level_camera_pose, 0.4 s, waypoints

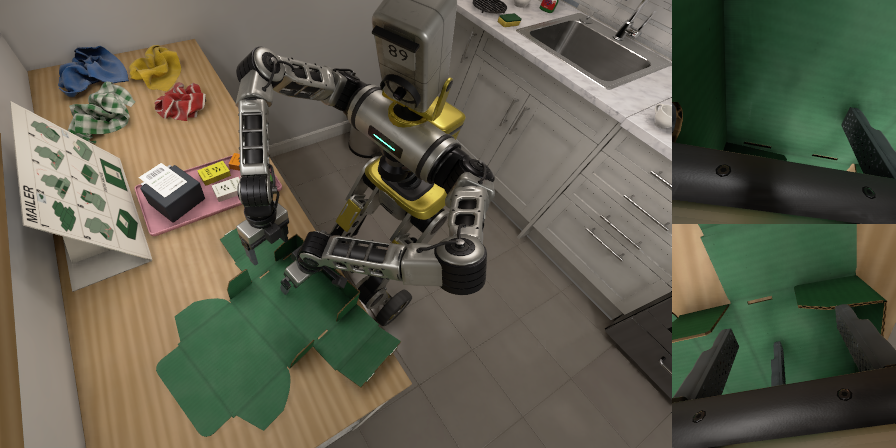R -112 768 461, 5 100 -5, 70 -1 71, 86. L -29 847 428, -16 97 18, -71 2 -70, 110. Base. Camera 864, 6 81 58, 100 -7 0
R472692365505600495570499571086 L493712357484597518429502430110 B500500500

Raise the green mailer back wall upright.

R456692349500600491571506570086 L493714357486597521429505430110
